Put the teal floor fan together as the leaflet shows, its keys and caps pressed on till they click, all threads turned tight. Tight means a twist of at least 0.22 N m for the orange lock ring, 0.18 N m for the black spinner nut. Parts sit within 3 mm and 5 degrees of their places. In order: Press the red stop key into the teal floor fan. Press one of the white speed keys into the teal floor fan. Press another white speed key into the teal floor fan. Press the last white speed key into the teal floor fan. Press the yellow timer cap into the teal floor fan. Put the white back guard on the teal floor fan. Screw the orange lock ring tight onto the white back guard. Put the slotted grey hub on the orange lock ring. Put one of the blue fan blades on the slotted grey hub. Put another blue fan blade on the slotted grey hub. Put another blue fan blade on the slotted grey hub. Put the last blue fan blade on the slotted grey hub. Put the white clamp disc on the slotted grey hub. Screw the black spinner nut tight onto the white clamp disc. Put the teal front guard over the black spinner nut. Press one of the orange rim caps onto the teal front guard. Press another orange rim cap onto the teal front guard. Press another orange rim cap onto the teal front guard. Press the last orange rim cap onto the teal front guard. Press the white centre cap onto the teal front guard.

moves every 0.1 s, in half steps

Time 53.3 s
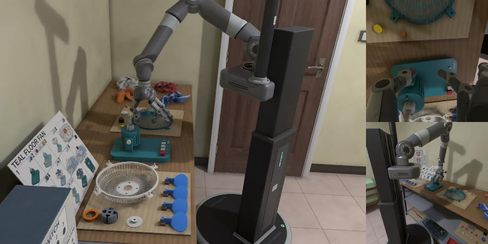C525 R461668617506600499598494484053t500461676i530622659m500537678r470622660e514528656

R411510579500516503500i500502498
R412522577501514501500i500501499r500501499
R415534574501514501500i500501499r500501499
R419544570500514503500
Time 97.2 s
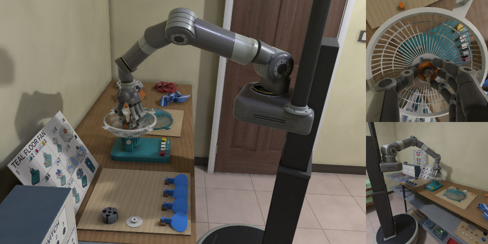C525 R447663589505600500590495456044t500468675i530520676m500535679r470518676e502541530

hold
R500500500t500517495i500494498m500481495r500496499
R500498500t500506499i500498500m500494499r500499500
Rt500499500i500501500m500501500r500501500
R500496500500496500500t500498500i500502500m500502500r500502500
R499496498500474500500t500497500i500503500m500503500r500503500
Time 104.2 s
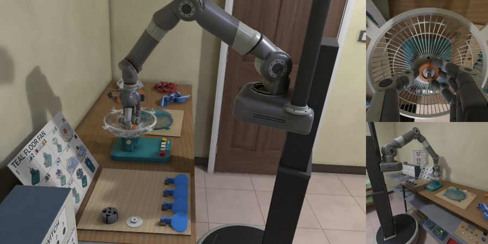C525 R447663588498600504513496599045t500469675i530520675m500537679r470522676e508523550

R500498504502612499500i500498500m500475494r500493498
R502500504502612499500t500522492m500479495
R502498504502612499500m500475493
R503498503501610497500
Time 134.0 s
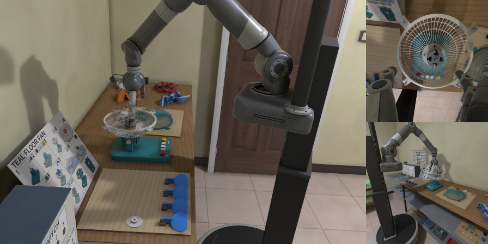C525 R453642582499600502496498600143t500415677i530625657m500581678r470624657e520508545

R517500479t500508499m500489500e509490482
R523500474t500508500m500489500e512488479
R525500469t500508500m500489500
R527498468t500507500m500489500r500501500
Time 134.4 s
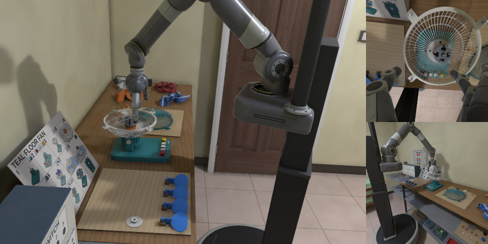C525 R458642576499600502496497600119t500425676i530625657m500568678r470624657e522505541

R529498467500502500500t500507500m500488500
R528500465t500507500m500488500
R528500465t500508499m500488500
R528500465t500509499m500488500
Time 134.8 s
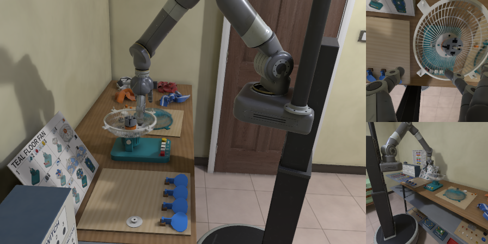C525 R464642568499600503497497600097t500433676i530625657m500553678r470625657e527502537

R527500468t500509500m500488500
R529500467t500509500m500488500
R529500467t500510500m500488500
R528502465t500510500m500488500
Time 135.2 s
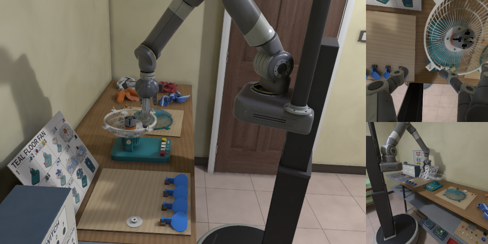C525 R470642561499600503497497600072t500443676i530625657m500539678r470625657e531499534

R526504466t500510500m500489500
R527506468499502498500t500512500m500494500
R529508467t500512500m500496500
R527512468t500512500
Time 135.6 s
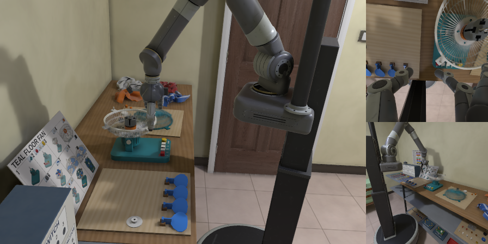C525 R476643553500600502498498600050t500456676i530625657m500529678r470625657e534497530

R527514468t500512500m500499500
R525516469t500502499m500496499
R523520469500500500500t500508498i500495504m500485496r500497502
R524522471t500505500i500500501m500501500r500499500
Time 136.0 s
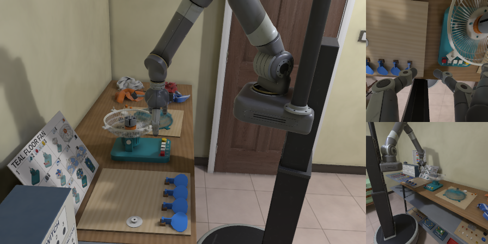C525 R482647546500600503498497600036t500464675i530624658m500523677r470624658e536497527

R524524471t500504500i500501499m500505501r500501499
R523526474500502500500t500500501m500506501
R521528475t500502501m500503501
R520528476t500502500
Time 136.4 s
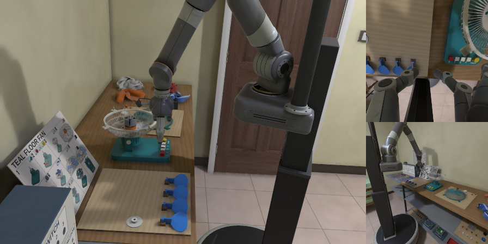C525 R487653540500600503499497600035t500468676i530624657m500526678r470625657e535498524

R520530476
R520530476500500500500m500501500
R520532477
R520532477
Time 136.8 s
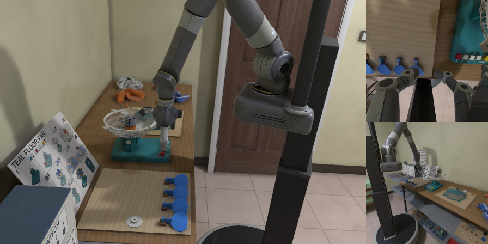C525 R491660535500600503499497600035t500470676i530624657m500528678r470625657e532501521

R519532478500502500500
R517532479
R517532479
R517534479
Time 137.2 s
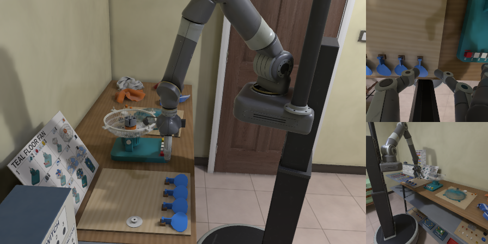C525 R495667530500600503500497600035t500470676i530624657m500528678r470625657e528505519

R517534479
R516536482
R513538485
R510536489
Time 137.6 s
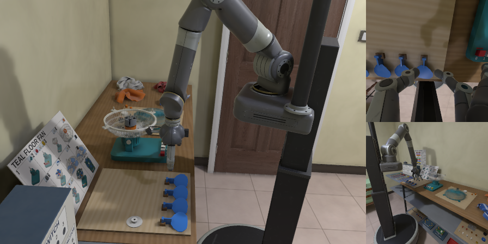C525 R498674526500600503500497600035t500470676i530624657m500528678r470625657e524511518

R506532493
R503526497
R502518499
R500510500
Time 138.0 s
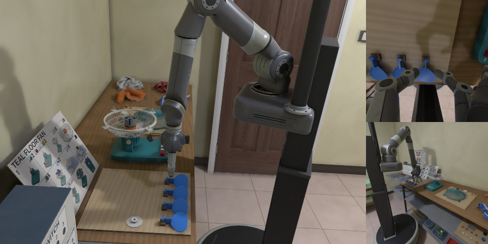C525 R499681525500600503500497600035t500470676i530624657m500528678r470625657e519515518

hold
hold
hold
R504520498500502500500t500505500m500495500
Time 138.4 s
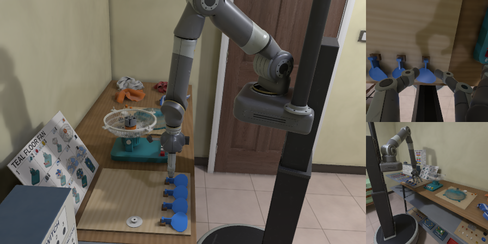C525 R499682525500600503500497600035t500470676i530625657m500528678r470625657e519516519

R505538497
R503540497500502500500m500495500
R499532498t500504500m500495500
R501524502t500504500m500495500
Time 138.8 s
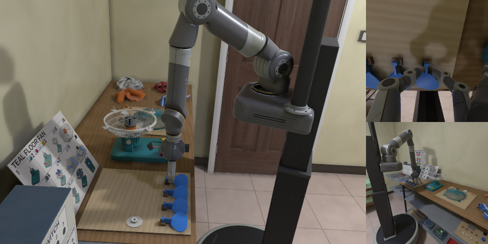C525 R500691524500600503502497600023t500475676i530625657m500521678r470625657e513523520

R501514502t500504500m500495500
R500506500t500504500m500495500
Rt500504500m500495500
Rt500504500m500495500
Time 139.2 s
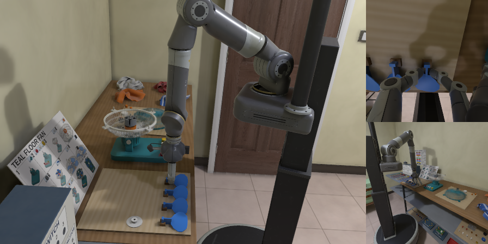C525 R500692524500600503502497600013t500480676i530625657m500516678r470625657e512525521

Rt500504500m500495500
Rt500504500m500495500
Rt500504500m500494500
Rt500504501m500495500
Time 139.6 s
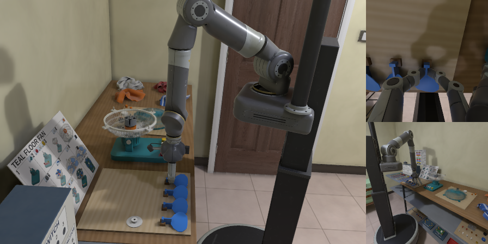C525 R500692524500600503502497600003t500484676i530625657m500510679r470625657e512525521

Rt500504500m500499499
Rt500507497i500497503m500486494r500497503
Rt500515492i500494505m500473485r500493506
Rt500522488i500493506m500463477r500493506
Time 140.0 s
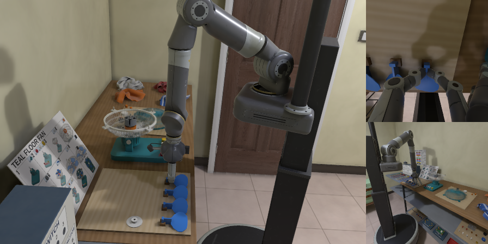C525 R500692524500600503502497600000t500486675i530621660m500508678r470621661e512525521

Ri500492506m500465478r500492506
R500498500t500522489i500492506m500465479r500492506
R500488500i500492506r500492506
R500472500i500492505r500492505
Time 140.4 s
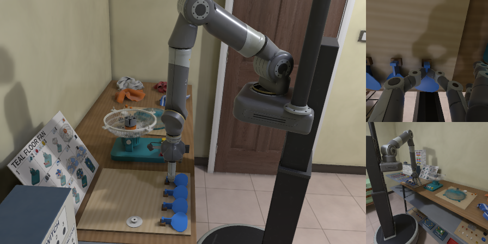C525 R500690524500600503502497600000t500487675i530611667m500508678r470611668e512524521

R496452506i500492505r500492505
R493436514i500492505r500492505
R479420532i500492505r500492505
R467408548502498499500i500492504
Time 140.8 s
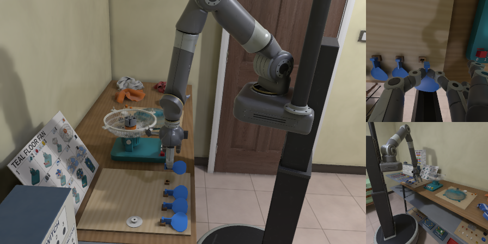C525 R497674529500600503501497600000t500487675i530602673m500508678r470601674e521512520

R462406560
R459410563i500496502
R457412564500498500500i500497501
R456412567
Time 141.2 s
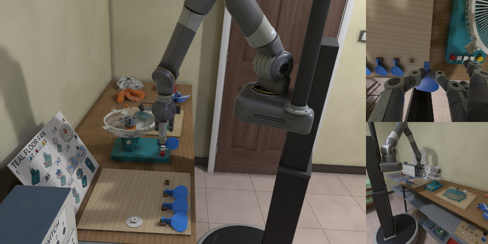C525 R488654543499600503500497600000t500487675i530596676m500508678r470599675e533500524

R453416570501498497500
R450422574
R446436583502498499500
R440452590502498499500
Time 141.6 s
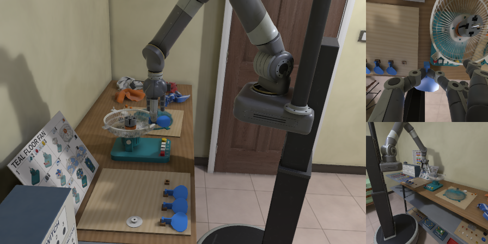C525 R476638560500600503499497600000t500487675i530595676m500508678r470599675e537495531

R436470596
R435486596502498499500
R435500597
R437514593
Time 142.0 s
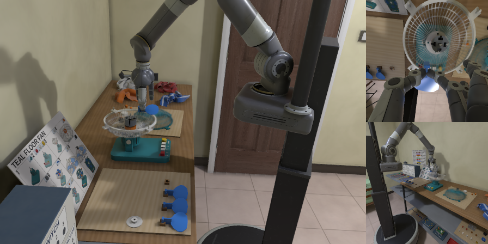C525 R462636581501600504497496600000t500487675i530595676m500508678r470599675e528501540

R454534572
R472550544501498502500
R488550517
R497538503
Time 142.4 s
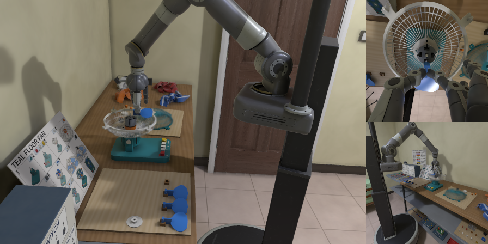C525 R456646590501600504496496600000t500487675i530595676m500508678r470599675e518510547

R502520499
R502506499
hold
hold
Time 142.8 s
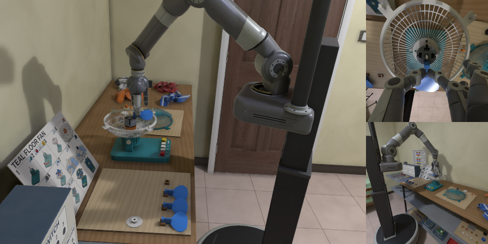C525 R456647590500600504496496600000t500487675i530595676m500508678r470599675e517511547

R499502498503500501500
R499504498504498500500
R499504498504498500500
hold
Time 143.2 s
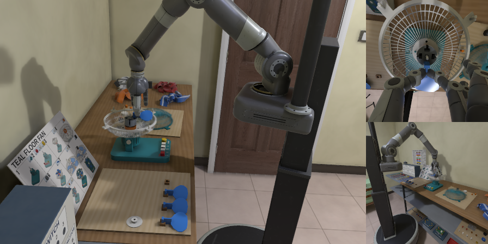C525 R456648589500600507496493600000t500487675i530595676m500508678r470599675e517511546

R500504500502500499500
R501506502
R500506500
R500506500
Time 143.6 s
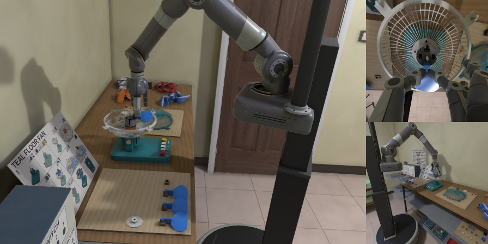C525 R456649589500600507496493600000t500487675i530595676m500508678r470599675e516512545

R500506500
R500506500
hold
hold
hold
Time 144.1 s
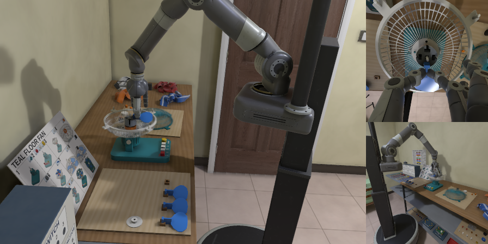C525 R456650590500600507496493600000t500487675i530595676m500508678r470599675e515513545

R500506500
R500514500
R500516500
R500514500
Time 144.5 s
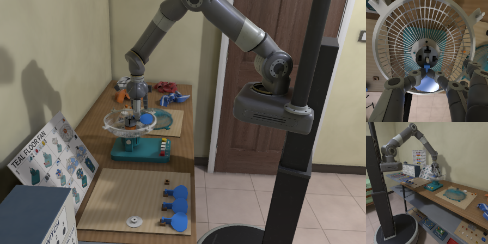C525 R456653590500600507496493600000t500487675i530595676m500508678r470599675e514514545

R500512500
R500510500
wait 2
Rt500517492i500498501m500472485r500499500
Rt500512495i500496502m500479490r500498501
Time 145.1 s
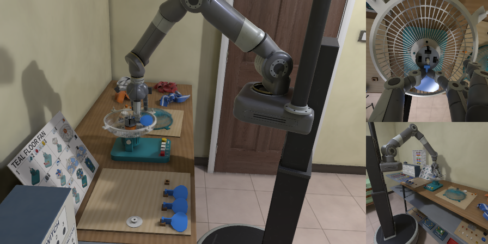C525 R456655590500600507496493600000t500487675i530595676m500508678r470599675e514515546

Rt500507497i500497501m500487495
R500498500t500502499i500501500m500495498r500501500
Rt500499500i500503499m500500499
Rt500499500m500501500
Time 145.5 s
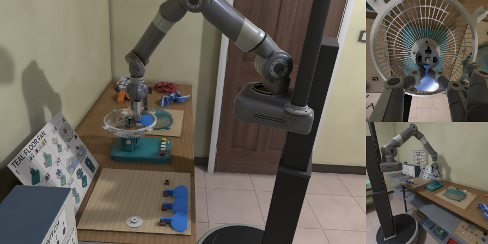C525 R456654590500600507496493600001t500485675i530594677m500510678r470599675e514515546

Rt500497500m500502500
R500498500t500496500m500503500
R500496500t500486500i500515492m500515499r500511493
R500482500t500482500i500520488m500517500r500517489
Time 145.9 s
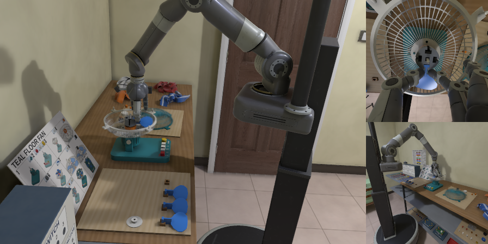C525 R456654589500600507496493600012t500480675i530598675m500515678r470602674e514515546

R503464497t500488500i500520487
R511448482t500496500i500515489r500512491
R521440459i500510493m500502500r500509492
R536452430i500507495r500508493
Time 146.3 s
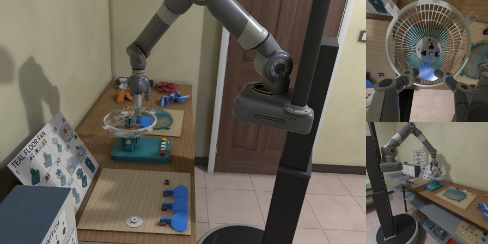C525 R458644585500600507496493600036t500469676i530621660m500528678r470619662e520507542

R548470405497502499500i500504497
R554486393
R554494393
R554500393499502498500
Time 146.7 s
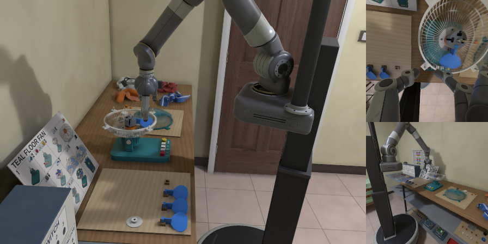C525 R468639566499600506497494600036t500469676i530624657m500528678r470624658e532498531

R554506393
R553520396
R550534399497500499500
R547552407497502499500
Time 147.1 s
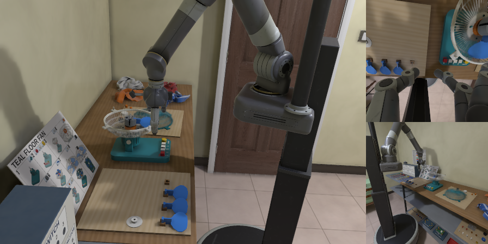C525 R482643539500600506498494600036t500469676i530625657m500528678r470624657e540496521

R544568414497502499500
R540578420
R537584428498502501500
R536588430
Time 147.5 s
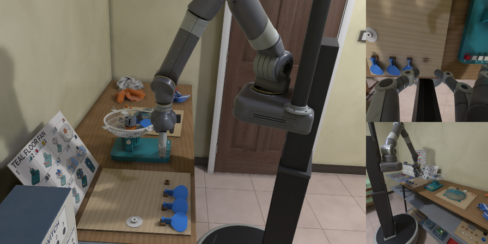C525 R491660521500600505500495600036t500469676i530625657m500528678r470624657e535504510

R536586430496500502500
R530576437
R525562449498502501500
R518546463
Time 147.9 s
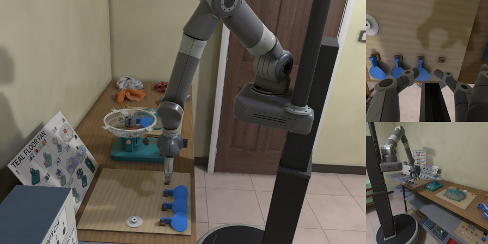C525 R498678507500600504500496600035t500469676i530625657m500528678r470624657e529515502

R512530474
R505514487
R501504497498500501500
hold
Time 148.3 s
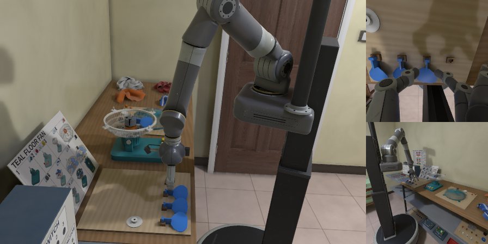C525 R499682504500600504501496600035t500469676i530625657m500528678r470624657e528518500

hold
R501518502t500504500m500495500
R503538503500502500500
R501540502t500504500m500495500
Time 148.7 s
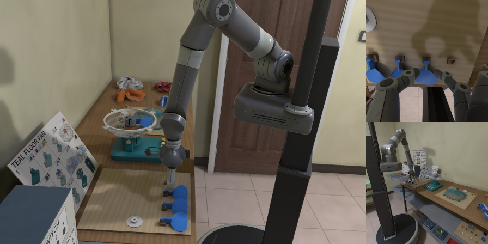C525 R500686504500600504501496600030t500472676i530625657m500525678r470624657e525521500

R500532500t500504500m500495500
R502522499t500504500m500495500
R500514500498500501500t500504500m500495500
Rt500504500m500495500
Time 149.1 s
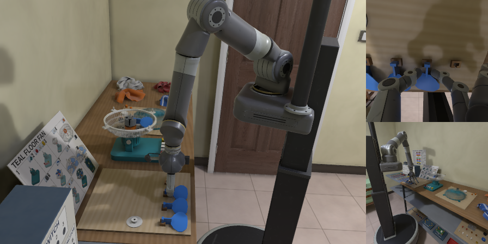C525 R500692504500600503502497600020t500476676i530625657m500519678r470624657e521526501

R501502502t500504500m500495500
Rt500504501m500495500
Rt500504501m500494500
Rt500505500m500494500
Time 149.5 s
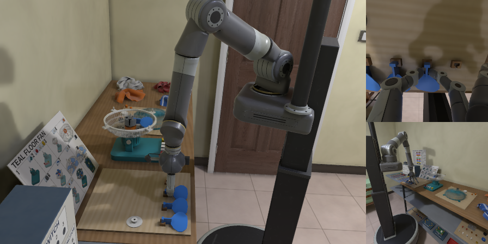C525 R500692504500600503502497600010t500480676i530625657m500513678r470624657e520526502

Rt500506500m500494500
Rt500506500m500495500
Rt500501499m500498499
Rt500508496i500498501m500485493r500498502
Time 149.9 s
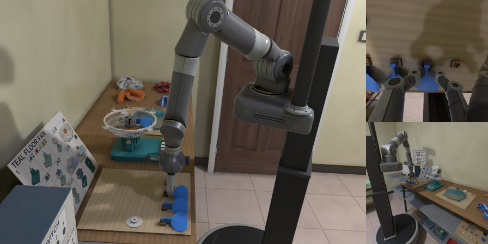C525 R500692504500600503502497600002t500485677i530625657m500510679r470624657e520526502

Rt500517491i500495504m500472484r500493506
Rt500523488i500493506m500464477
Ri500492506m500465478r500492506
R500496500i500492506r500492506
